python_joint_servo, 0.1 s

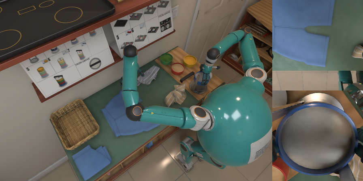R joints 113 66 -68 139 103 -89 -45, 329 -125 130, 1 -1 -100, -80 60 -1, 102, tips 0 -62 146, 12 58 147, -12 58 147. L joints 113 88 -57 91 -74 115 -55, 484 368 288, -1 0 -100, 0 -100 0, 126, tips 0 75 145, 12 -74 147, -12 -74 147. Torso joints 399. Base. Camera -89 689 1148, 48 -29 -83, -55 -84 -3
right.servo_j([1.972, 1.161, -1.190, 2.418, 1.805, -1.559, -0.786])
right.gripper.move(0.102)
right.move_thumb(0.000, -0.062, 0.146)
right.move_index(0.012, 0.058, 0.147)
right.move_middle(-0.012, 0.058, 0.147)
left.servo_j([1.971, 1.528, -0.992, 1.581, -1.294, 2.001, -0.963])
left.gripper.move(0.126)
left.move_thumb(0.000, 0.075, 0.145)
left.move_index(0.012, -0.074, 0.147)
left.move_middle(-0.012, -0.074, 0.147)
torso.move(0.399)
base.move(0.000, 0.000, 0.000)

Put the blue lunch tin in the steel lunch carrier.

right.servo_j([1.909, 1.140, -1.232, 2.432, 1.705, -1.532, -0.772])
right.gripper.move(0.087)
right.move_thumb(0.000, -0.035, 0.146)
right.move_index(0.012, 0.037, 0.147)
right.move_middle(-0.012, 0.037, 0.148)
